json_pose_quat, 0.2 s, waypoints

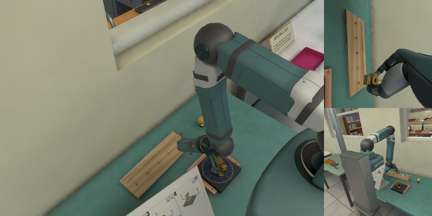R 469 -21 156, 31 -45 -84, 82 57 0, 14, tips 16 26 124, 15 65 125, 7 45 63. Base. Camera 94 458 1062, 49 -46 -74, -71 -71 -3
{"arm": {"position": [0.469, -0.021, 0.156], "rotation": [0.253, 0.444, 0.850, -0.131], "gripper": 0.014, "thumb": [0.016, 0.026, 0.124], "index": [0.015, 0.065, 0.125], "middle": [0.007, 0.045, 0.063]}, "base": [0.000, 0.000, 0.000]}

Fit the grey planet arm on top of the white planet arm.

{"arm": {"position": [0.425, -0.053, 0.168], "rotation": [0.246, 0.481, 0.829, -0.141], "gripper": 0.000, "thumb": [0.017, 0.044, 0.118], "index": [0.018, 0.046, 0.119]}}
